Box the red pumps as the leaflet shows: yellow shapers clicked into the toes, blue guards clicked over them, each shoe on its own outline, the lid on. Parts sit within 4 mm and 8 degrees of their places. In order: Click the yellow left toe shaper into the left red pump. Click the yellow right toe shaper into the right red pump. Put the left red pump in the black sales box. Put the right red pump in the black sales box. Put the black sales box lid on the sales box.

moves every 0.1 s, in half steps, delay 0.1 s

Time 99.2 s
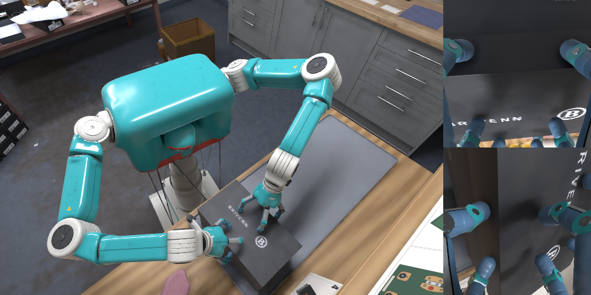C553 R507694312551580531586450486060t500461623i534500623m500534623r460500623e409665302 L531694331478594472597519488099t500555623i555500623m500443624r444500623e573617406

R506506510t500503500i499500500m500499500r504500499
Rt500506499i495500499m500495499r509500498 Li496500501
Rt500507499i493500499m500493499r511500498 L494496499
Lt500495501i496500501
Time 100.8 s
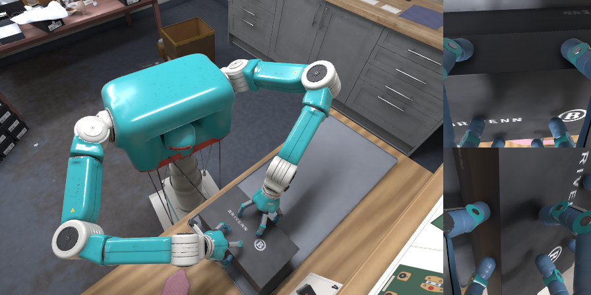C553 R507703312551580531586450487058t500461623i532500622m500532622r460500623e408670303 L531702331478593472597519488100t500556623i556500623m500443624r444500623e573620404

R499498506t500502500i502500500m500502500r505500499 L499498504t500507501i510500501m500489500r488500500
R494490500t500494500i513500501m500512501r497500500 L506492508t500510500i512500500r489500500
R489474495500500498500t500489501i519500502m500518502r490500501 L511476513t500511500i510500500
R481458495t500489501i516500501m500516501r488500501e483474494 L512458519i504500499
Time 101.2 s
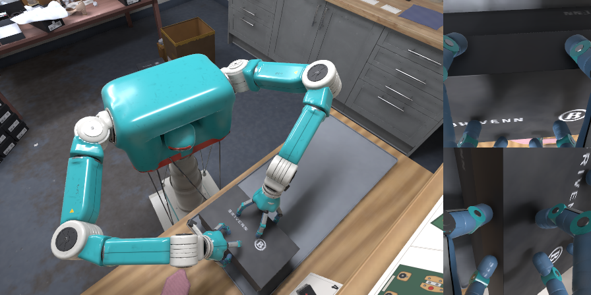C553 R506702311551580532586450487061t500460623i535500623m500535622r462500623e407669302 L532701332477593472597520487117t500564623i566500624m500433624r434500623e574619406

R469442500i510500500 L505442528t500502500
R461436507t500497500 L500434539i499500500
R454430509 L498430547
R452426510 L498428549
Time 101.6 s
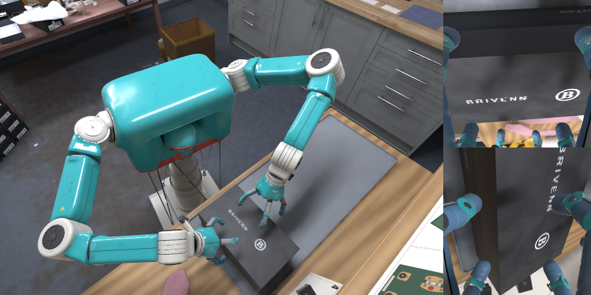C553 R499690311552579532585450486083t500451623i548500623m500548623r452500623e400662301 L533689339477593471597520487122t500568623i568500623m500432623r432500623e576612416

R451426512 L497426551
R456432511 L496432547
R471458507 L497456528
R489484503 L499484510
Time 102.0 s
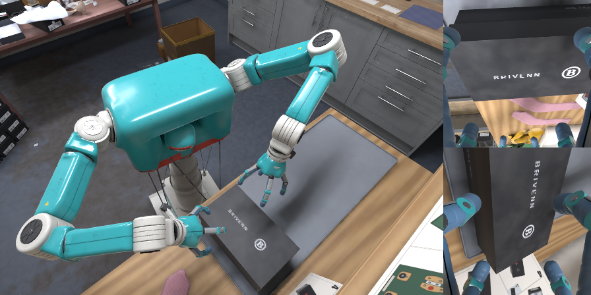C553 R490675313552579531585450486083t500451623i548500623m500548623r451500623e393656301 L532674349477593471597520487122t500568623i568500623m500432623r432500623e578607427

hold
hold
hold
hold
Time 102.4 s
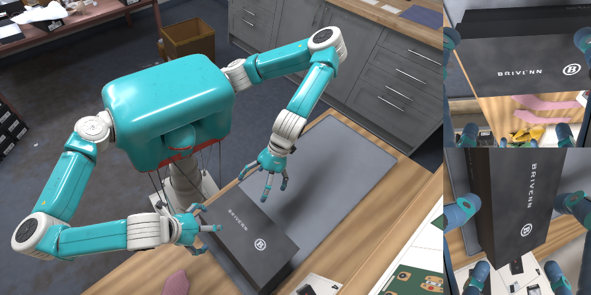C553 R489675313552579532585450486083t500451623i548500623m500548623r451500623e393656301 L532674349477593471597520487122t500568623i568500623m500432623r432500623e578607427

hold
L498496500
hold
hold
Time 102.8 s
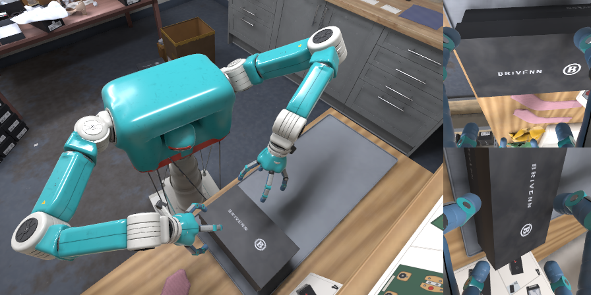C553 R489675313552579532585450486083t500451623i548500623m500548623r451500623e393656301 L532674349477593471597520487122t500568623i568500623m500432623r432500623e578607427

hold
hold
hold
hold
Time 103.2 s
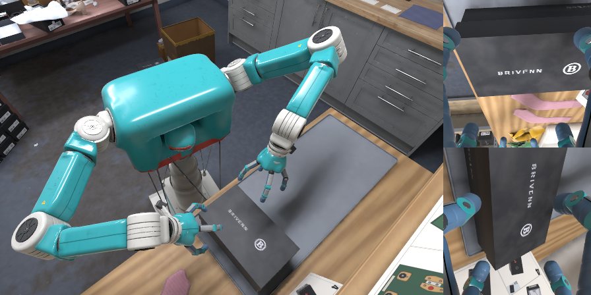C553 R489675313552579532585450486083t500451623i548500623m500548623r451500623e393656301 L532674349477593471597520487122t500568623i568500623m500432623r432500623e578607427

hold
hold
hold
hold
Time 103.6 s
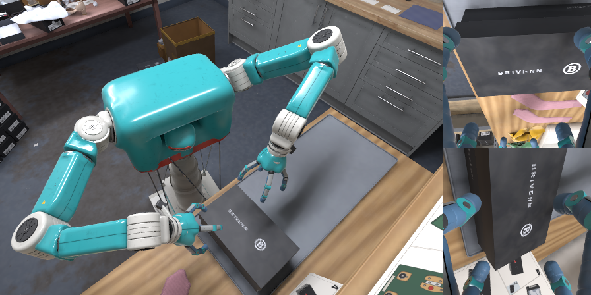C553 R489675313552579532585450486083t500451623i548500623m500548623r451500623e393656301 L532674349477593471597520487122t500568623i568500623m500432623r432500623e578607427

hold
hold
hold
hold
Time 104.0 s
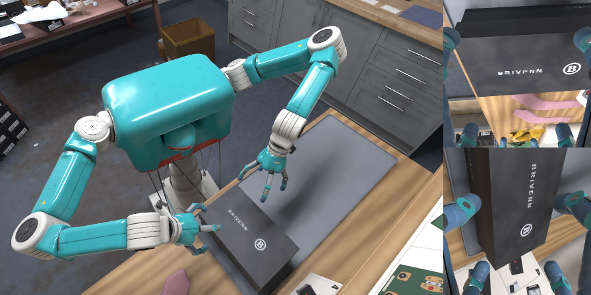C553 R489675313552579532585450486083t500451623i548500623m500548623r451500623e393656301 L532674349477593471597520487122t500568623i568500623m500432623r432500623e578607427

hold
hold
hold
hold
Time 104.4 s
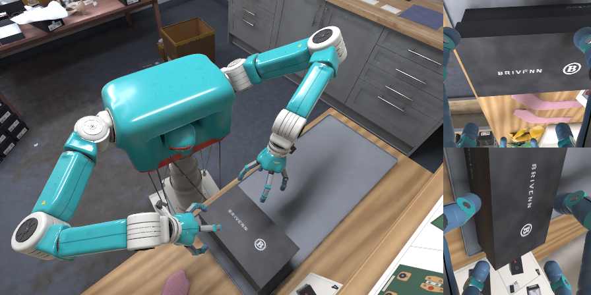C553 R489675313552579532585450486083t500451623i548500623m500548623r451500623e393656301 L532674349477593471597520487122t500568623i568500623m500432623r432500623e578607427

done
